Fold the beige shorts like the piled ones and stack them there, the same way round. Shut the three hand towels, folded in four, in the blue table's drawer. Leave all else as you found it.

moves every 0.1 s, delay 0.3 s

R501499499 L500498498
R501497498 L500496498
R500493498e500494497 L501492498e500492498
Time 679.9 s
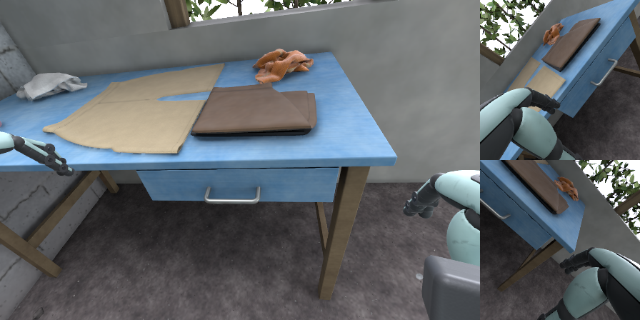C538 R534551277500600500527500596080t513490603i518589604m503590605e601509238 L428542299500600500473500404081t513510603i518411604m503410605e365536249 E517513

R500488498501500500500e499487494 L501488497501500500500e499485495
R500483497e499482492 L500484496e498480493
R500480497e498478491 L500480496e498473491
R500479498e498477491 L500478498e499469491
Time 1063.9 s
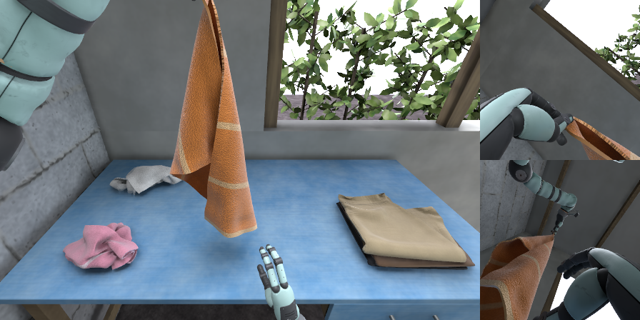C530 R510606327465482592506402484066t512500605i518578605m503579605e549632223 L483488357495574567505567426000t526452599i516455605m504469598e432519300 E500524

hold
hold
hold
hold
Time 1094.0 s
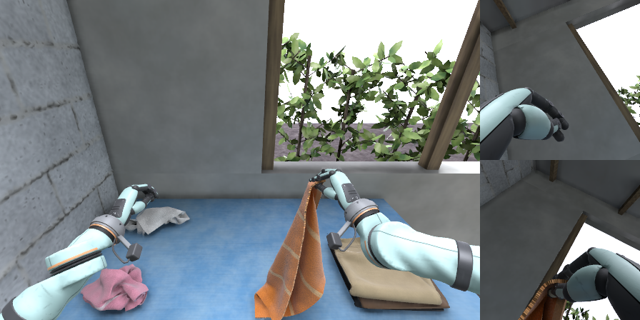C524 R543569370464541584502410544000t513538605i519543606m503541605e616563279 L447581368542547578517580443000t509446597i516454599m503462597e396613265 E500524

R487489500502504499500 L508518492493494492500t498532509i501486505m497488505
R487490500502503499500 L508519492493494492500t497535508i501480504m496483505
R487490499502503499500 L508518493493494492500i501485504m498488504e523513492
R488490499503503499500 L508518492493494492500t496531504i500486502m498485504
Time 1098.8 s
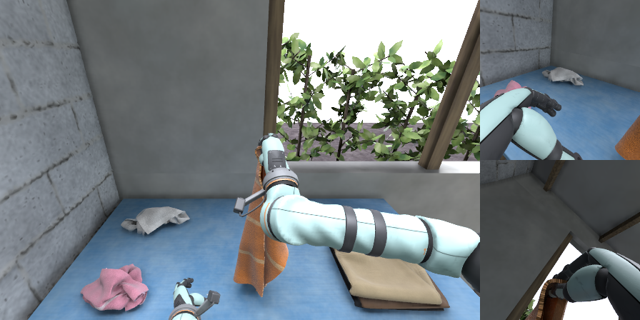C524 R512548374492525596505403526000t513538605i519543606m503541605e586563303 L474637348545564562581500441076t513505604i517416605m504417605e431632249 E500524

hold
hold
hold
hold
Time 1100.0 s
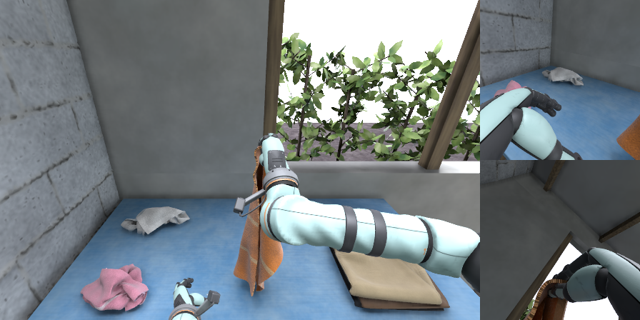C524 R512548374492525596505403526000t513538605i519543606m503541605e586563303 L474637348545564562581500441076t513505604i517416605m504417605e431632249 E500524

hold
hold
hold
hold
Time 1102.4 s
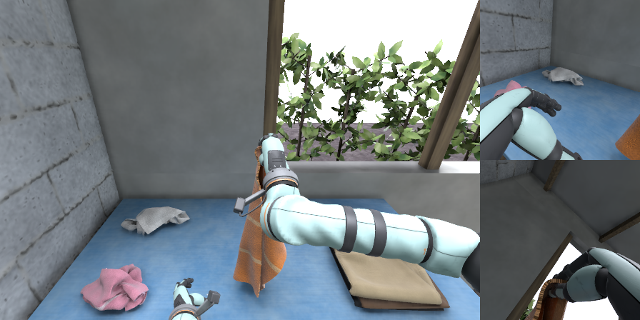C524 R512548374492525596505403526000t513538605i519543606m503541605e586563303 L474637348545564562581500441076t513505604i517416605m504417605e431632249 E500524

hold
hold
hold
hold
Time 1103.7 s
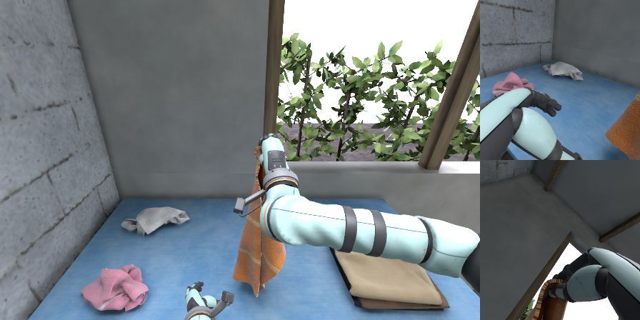C524 R512548374492525596505403526000t513538605i519543606m503541605e586563303 L483642348544564563584495446076t513505604i517416605m504417605e438631252 E500524

L521509502498497498500e510494514
L520509503498497498500e510493516
L520509503498497497500e510493516
L519510503498497497500e509492517
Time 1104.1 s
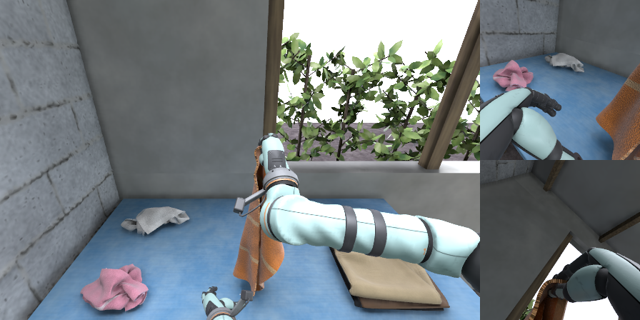C524 R512548374492525596505403526000t513538605i519543606m503541605e586563303 L492646349543565563587490451076t513505604i517416605m504417605e445630256 E500524

L519510504498497498500e510491518
L518510505498498498500e511490519
L514507504498498498500e508491515
L509503502e506493511
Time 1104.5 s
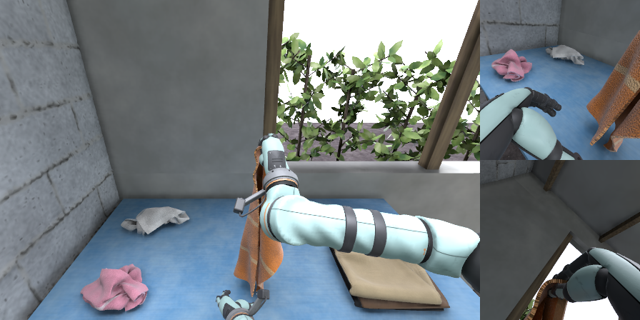C524 R512548374492525596505403526000t513538605i519543606m503541605e586563303 L502651351542565563589485456076t513505604i517416605m504417605e450626263 E500524

L504501500
hold
hold
hold
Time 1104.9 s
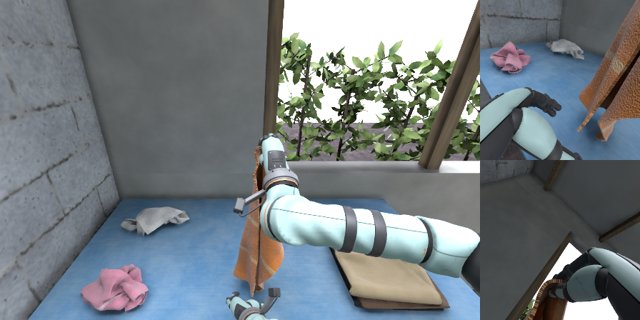C524 R512548374492525596505403526000t513538605i519543606m503541605e586563303 L506654353542566563589483458076t513505604i517416605m504417605e453624268 E500524

hold
hold
hold
hold
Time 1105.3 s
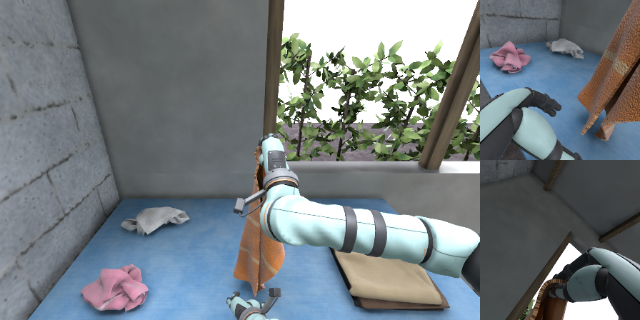C524 R512548374492525596505403526000t513538605i519543606m503541605e586563303 L506654353542566563589483458076t513505604i517416605m504417605e453624268 E500524

L499499499
hold
hold
hold
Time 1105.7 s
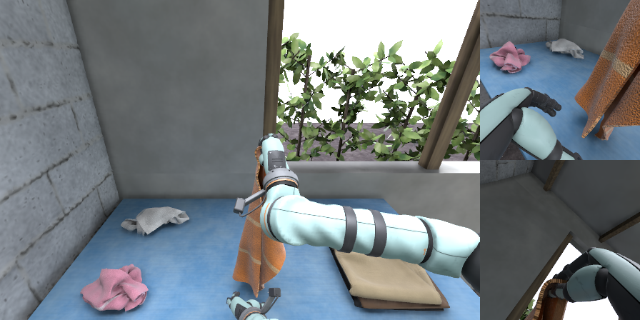C524 R512548374492525596505403526000t513538605i519543606m503541605e586563303 L506654353542566563589483458076t513505604i517416605m504417605e453624268 E500524

hold
hold
hold
hold
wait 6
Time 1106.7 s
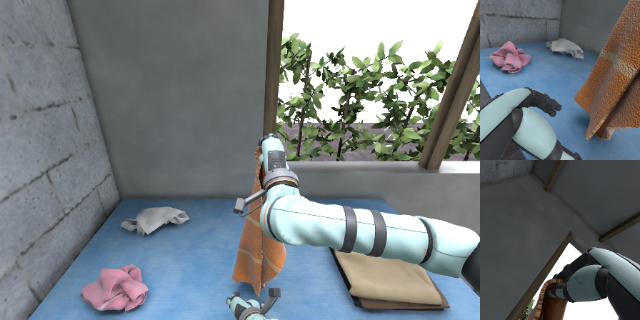C524 R512548374492525596505403526000t513538605i519543606m503541605e586563303 L506654353542566563589483458076t513505604i517416605m504417605e453624268 E500524

hold
hold
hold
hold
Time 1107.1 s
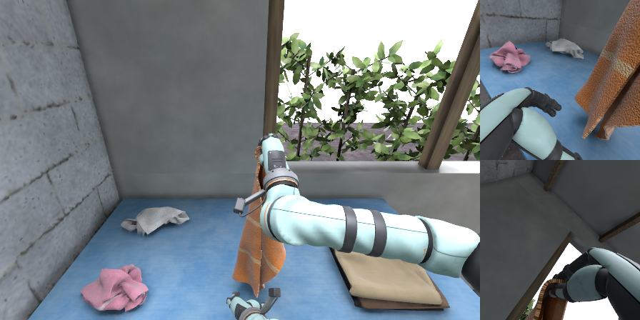C524 R512548374492525596505403526000t513538605i519543606m503541605e586563303 L506654353542566563589483458076t513505604i517416605m504417605e453624268 E500524

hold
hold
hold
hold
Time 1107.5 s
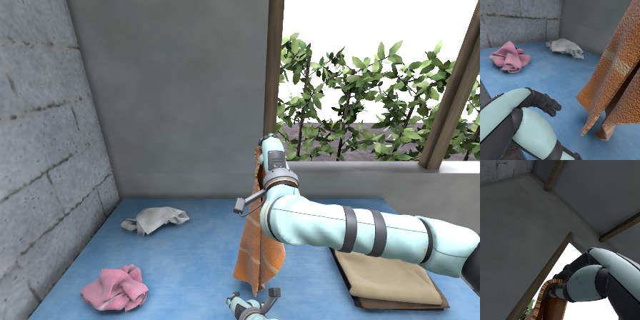C524 R512548374492525596505403526000t513538605i519543606m503541605e586563303 L506654353542566563589483458076t513505604i517416605m504417605e453624268 E500524

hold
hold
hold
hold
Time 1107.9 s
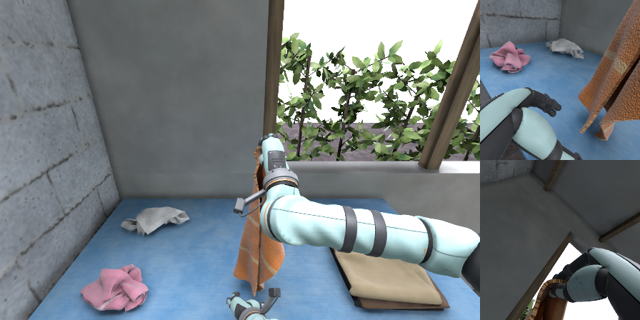C524 R512548374492525596505403526000t513538605i519543606m503541605e586563303 L506654353542566563589483458076t513505604i517416605m504417605e453624268 E500524

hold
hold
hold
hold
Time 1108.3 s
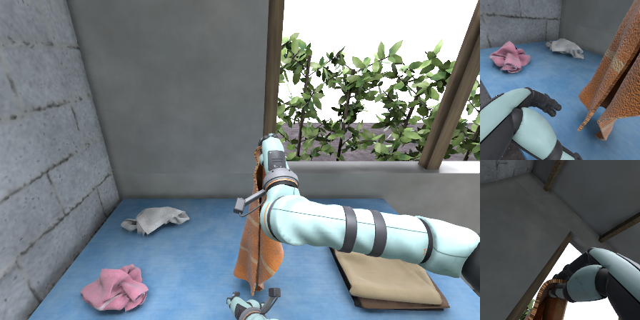C524 R512548374492525596505403526000t513538605i519543606m503541605e586563303 L506654353542566563589483458076t513505604i517416605m504417605e453624268 E500524

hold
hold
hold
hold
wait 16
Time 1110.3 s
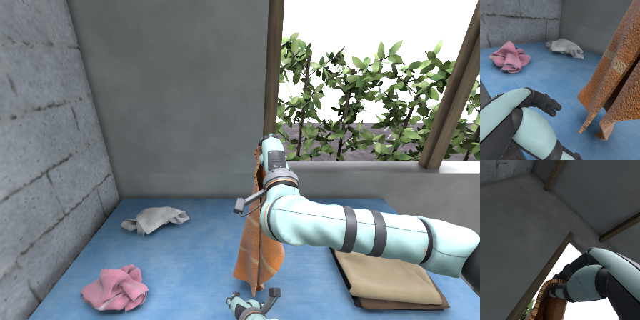C524 R512548374492525596505403526000t513538605i519543606m503541605e586563303 L506654353542566563589483458076t513505604i517416605m504417605e453624268 E500524

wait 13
L500499502t500498500i500502500m500502500
L501500506t500492501i500505501m500504500e499494512
L502501510500501500500t500498500i500502500m500503500e497491518
L502502512t500496500i500505500m500506501e498490518
L501502512500502500500t500498500m500506501e499490515
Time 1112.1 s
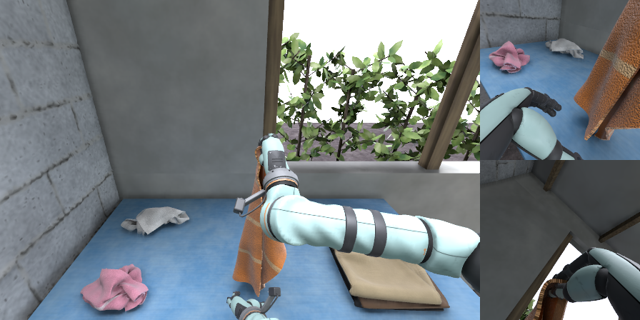C524 R512548374492525596505403526000t513538605i519543606m503541605e586563303 L507655354542566563589483458074t513504605i517417605m504417605e453623268 E500524

L500502511t500494500i500506500m500508501e500491512
L500501510t500491500m500505500e501491511
L499500510500501500500t500490500i501507500m500505500
L498499510t500492500i501504500m500505500
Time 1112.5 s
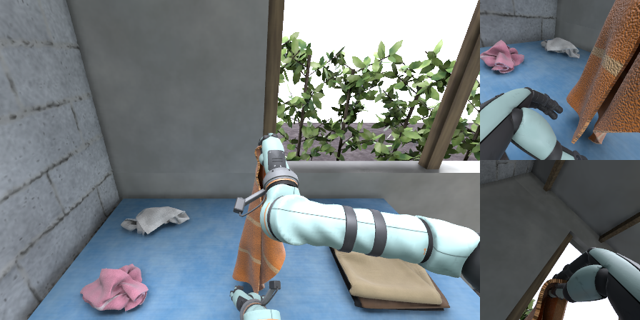C524 R512548373492525596505403526000t513538605i519543606m503541605e586563303 L508657360543566562588483456062t513499605i517423605m504425606e452618276 E500524

L498499509t500498500i500506500m500505500
L498499508t500498500i500505500m500505500
L497499507t500497500i500505500m500506500
L496499505i500505500m500506500
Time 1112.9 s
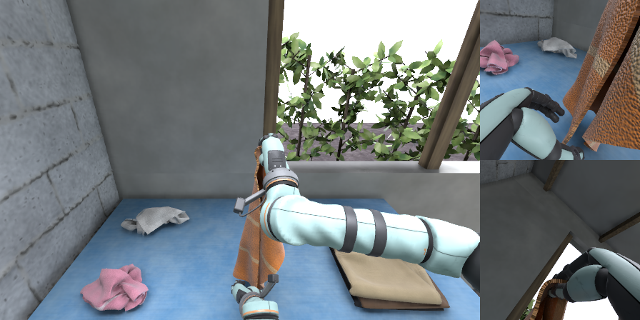C524 R512548373492525596505403526000t513538605i519543606m503541605e586563303 L507657365543566561588483455047t513489605i518429605m504431606e453615280 E500524

L494498504t500496500i500505500
L495498503t500496500i500505500e495496506
L496498501t500498499i500502499m500502499e496496505
L497498500t501487497i500509498m500506498
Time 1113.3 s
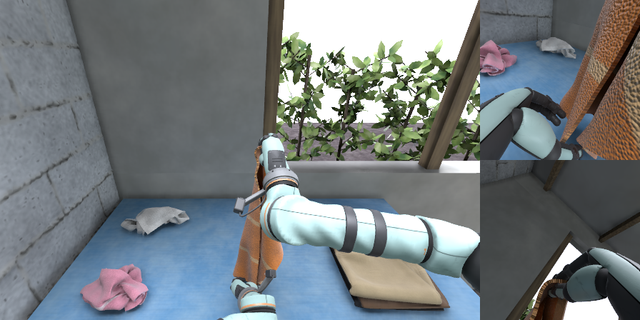C524 R512548373492525596505403526000t513538605i519543606m503541605e586563303 L506657368543566561588483456038t513487605i518435606m504437606e453614282 E500524

Lt500498500i500501500m499500500
Lm500499500
hold
Lm500499500
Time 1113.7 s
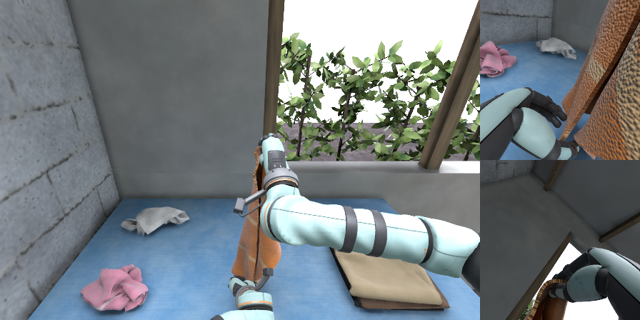C524 R512548373492525596505403526000t513538605i519543606m503541605e586563303 L505657369544566561588483455024t513478603i518442604m504441604e452613283 E500524

Lt500501500i500499500
hold
hold
hold
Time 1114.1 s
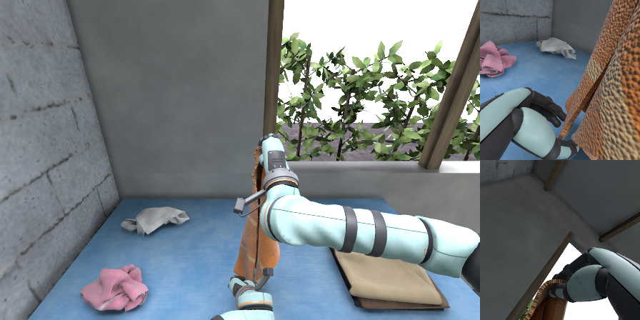C524 R512548373492525596505403526000t513538605i519543606m503541605e586563303 L505657369543566561588483455031t513482605i518439605m504439605e452613283 E500524

hold
hold
hold
hold
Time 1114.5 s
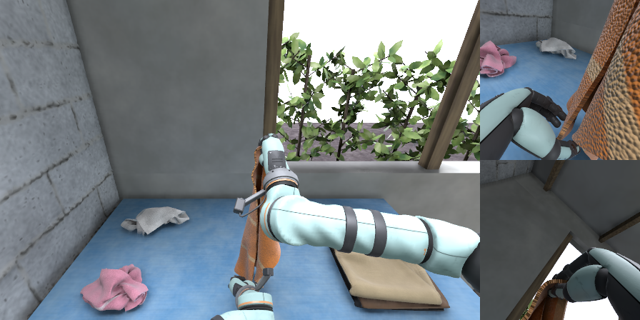C524 R512548373492525596505403526000t513538605i519543606m503541605e586563303 L505657369543566561588483455031t513483605i518439605m503439605e452613283 E500524

hold
hold
hold
hold
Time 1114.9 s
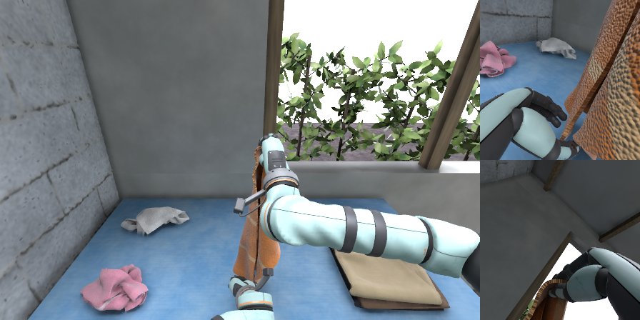C524 R512548373492525596505403526000t513538605i519543606m503541605e586563303 L505657369543566561588483455031t513483605i518439605m503439605e452613283 E500524

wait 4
L498499499t500497500i500501500
Lt501490498i500506499m500503499
L497499498t500496500i500504500m500504500
L496500498t501488497i500507498m500504499
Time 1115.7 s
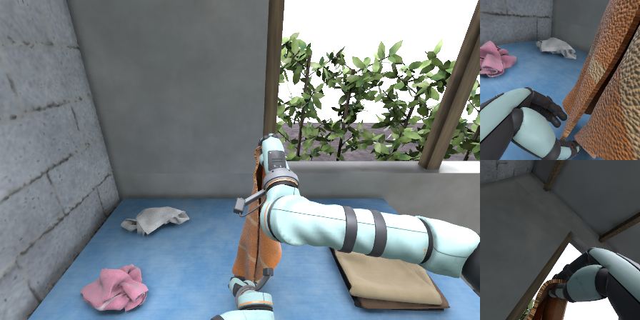C524 R512548373492525596505403526000t513538605i519543606m503541605e586563303 L505657369544566561588483455031t513483605i518439605m503439605e452613283 E500524

L496500498t499501501i500500501m500500501
L497499499t500498501i500503501m500505501
L496498499m500508501
L496498499t500497500i500505500m500505500
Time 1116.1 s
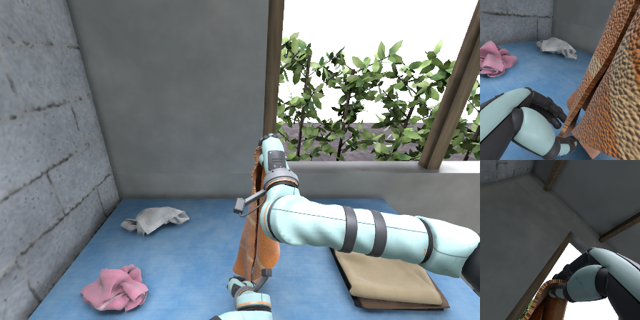C524 R512548373492525596505403526000t513538605i519543606m503541605e586563303 L504658368543566561588483455018t513474603i518445604m503443604e451614283 E500524

L497499499t500495500i500506500m500505500
Ri495470481 Lt501483494i499512496m500505497
Lt504469485i499521491m500511495
Lt506462476i498526485m501514493
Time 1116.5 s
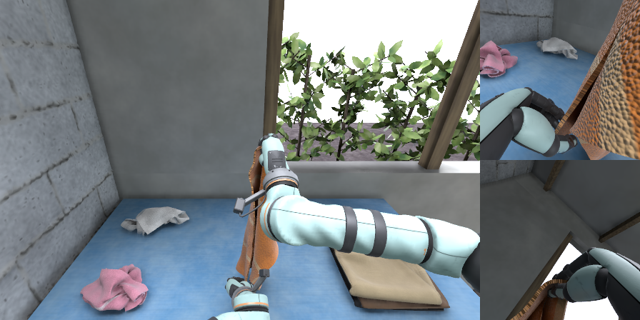C524 R512548373492525596505403526000t513538605i519543606m503541605e586563303 L503658368544566561588483455013t513474605i518447606m503448605e450614282 E500524

Lt506466478
L499498499
Lt506466477
Lt505466477i498526486m499509496
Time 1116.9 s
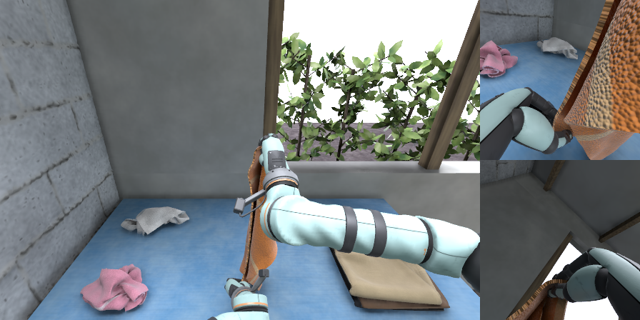C524 R512548373492525596505403526000t513538605i519543606m503541605e586563303 L503658368543566561588483455000t512466603i516452604m504456603e450614282 E500524

Lt505466477
hold
Lt506465477i498527485m500509495
hold
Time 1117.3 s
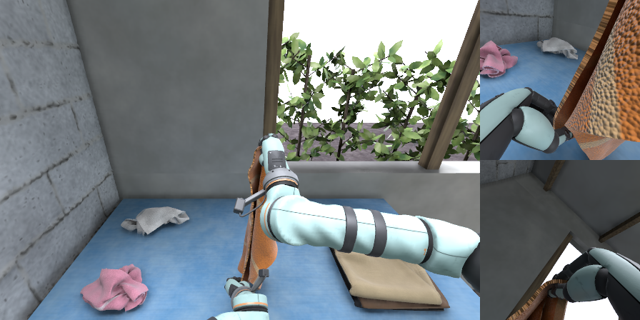C524 R512548373492525596505403526000t513538605i519543606m503541605e586563303 L502658368543566561588483455000t513465603i518452605m504457603e450614282 E500524

hold
Lt507465477i498528484
hold
Lm503509496
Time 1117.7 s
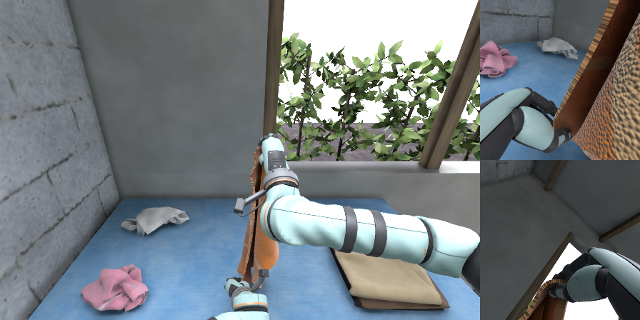C524 R512548373492525596505403526000t513538605i519543606m503541605e586563303 L502658368543566561588483455000t512464602i518452605m502458602e450614282 E500524

hold
hold
Li497529484
Lt508465476
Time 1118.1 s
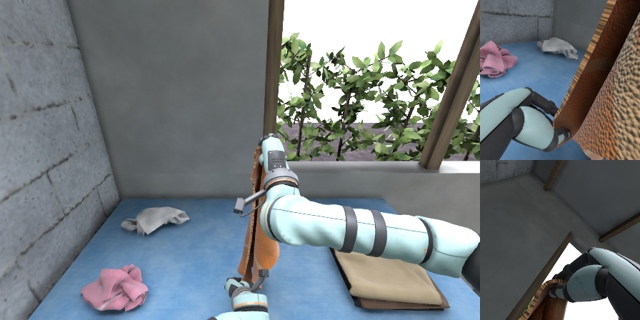C524 R512548373492525596505403526000t513538605i519543606m503541605e586563303 L502658368544566561588483455000t511463603i518452605m502458603e450614282 E500524

hold
Lm503510495
L497498499501501500500t508464476
R500499498 L494497499502502502500
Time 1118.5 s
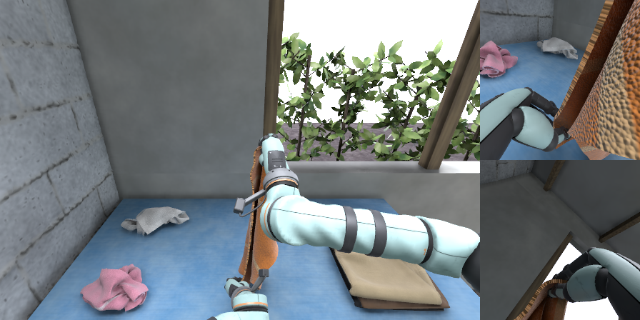C524 R512548373492525596505403526000t513538605i519543606m503541605e586563303 L502658368544566561588483455000t511464603i519454606m502458603e450614282 E500524

R501499498499499500500 L490496498503503505500
R503499498 L485495498505505507500t508464475i496528483
R503499497498498500500 L482494498506506508500m503511494
R504500497498498500500 L482493499507506509500
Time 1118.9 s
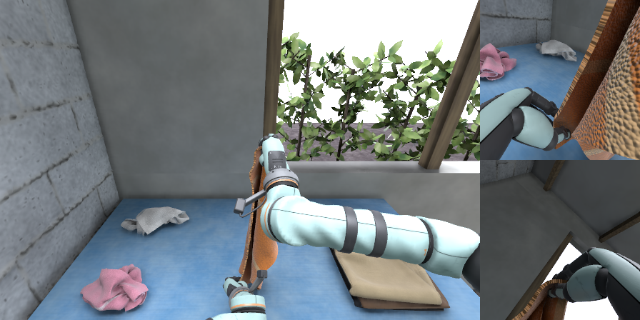C524 R513548373492526596505404526000t513538605i519543606m503541605e587563303 L500657368543566562587488453000t511463603i519454606m502458603e447615282 E500524

R505501498498498500500 L482493499507506509500
R505501498498498501500 L483493499507506509500e477498502
R505501497498498501500 L483492499507506509500e478498501
R505501497498498500500 L483492499506506508500e481501496
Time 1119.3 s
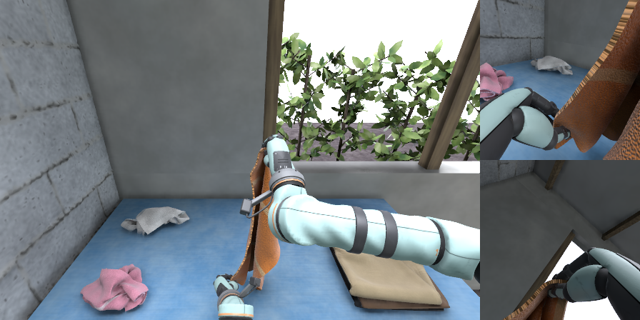C524 R515549373489529595504404529000t513538605i519543606m503541605e590562301 L492655368540565565583504444000t511463603i519455605m502458604e438617281 E500524

R506502498 L483492499506506508500e483503493
R506502498498499500500 L483491499507506509500e484504492
R506502497498498500500 L484490499507506509500e484503492
R506502497498498500500 L484491499507506509500e484502492
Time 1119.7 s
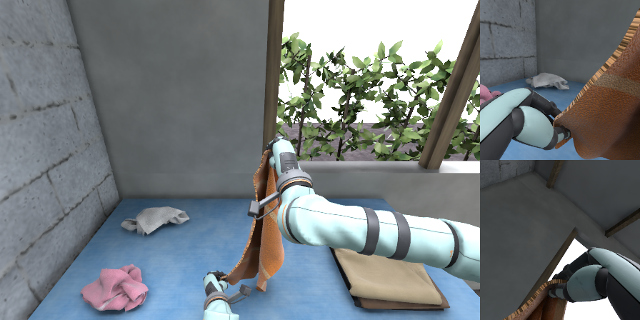C524 R517550372486531594504405532000t513538605i519543606m503541605e593562299 L485652369538564567576521438000t511463603i519455605m503458604e428617280 E500524

R507503498498498501500 L484490499507506508500e484502492
R507503498498498501500 L485490499507506508500e485502492
R507503497498498500500 L486489499507506509500e484499494
R508503497498498500500 L485489499507506509500
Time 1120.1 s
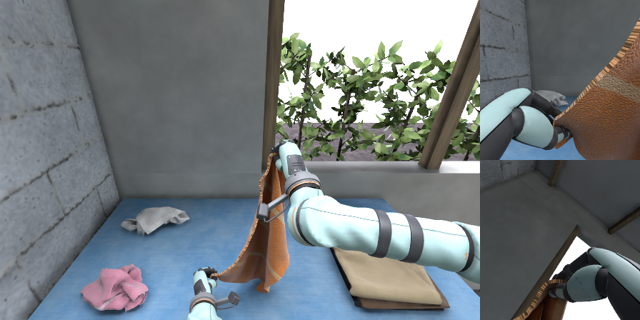C524 R520552372483534592504406535000t513538605i519543606m503541605e597562297 L478648369536562570566537434000t511462603i519455605m503458604e421619276 E500524

R509503498498498500500 L485488499507507509500
R509504498497497500500 L485488499507507509500
R510504498497497501500 L485487499507506508500
R510505498498498501500 L486486499507506508500
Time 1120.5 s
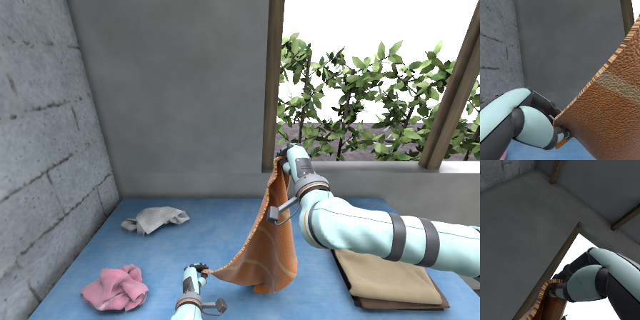C524 R524554371480537591503408538000t513538605i519543606m503541605e601562294 L471644369535559573553552433000t511462603i519455605m503457604e413617275 E500524

R511505498498498500500 L486486499507506509500
R511506497497498500500 L486485499507506509500
R511507497497498501500 L486485499507506508500
R511507498498498501500 L487485499507506508500
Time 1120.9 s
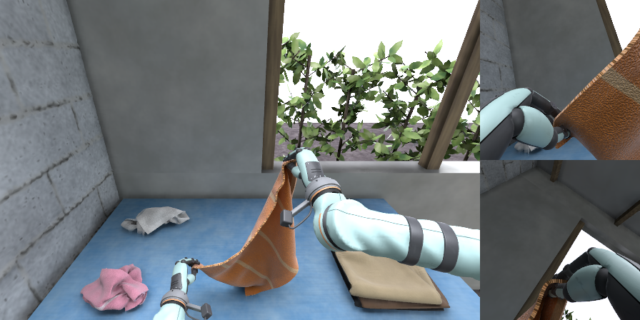C524 R528557371476540589503409541000t513538605i519543606m503541605e605562291 L466639369534556576540564434000t511462603i519455605m503457604e406614274 E500524

R511507498498497500500 L487484499506506509500e482482503
R511508498498497500500 L487483499506506509500e482481504
R511508498498498501500 L487483499507506508500
R511509498497498501500 L488483499507507508500
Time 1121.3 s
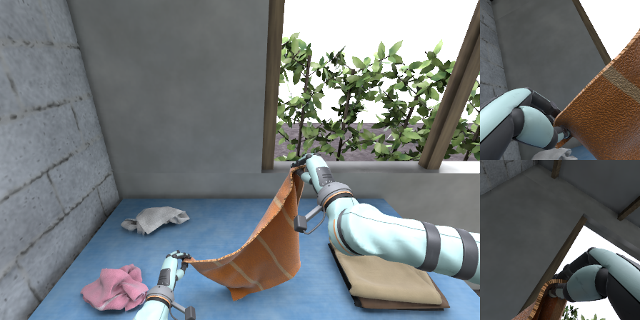C524 R533561370472543586502411545000t513538605i519543606m503541605e611562286 L459632369534552578523576439000t511462603i519455605m503457604e396606275 E500524

R510509498497498500500 L489482499507507509500
R509510498498498500500 L489482499507506509500
R509511498498498500500 L489482499505505507500
R509512497 L490481499
